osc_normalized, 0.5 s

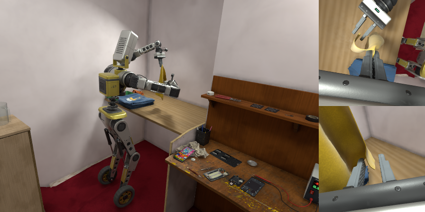R 543 -22 1105, 40 90 -18, 91 -41 0, 28. L 490 16 1279, 2 -31 -95, -100 -8 0, 2. Base. Camera -720 -1420 1492, 61 72 -32, 77 -63 6

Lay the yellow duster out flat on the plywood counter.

[0.001, -0.003, 0.001, 0.000, 0.000, 0.000, 0.92, 0.000, 0.000, 0.000, 0.000, 0.000, 0.000, 1.00, 0.000, 0.000, 0.000]
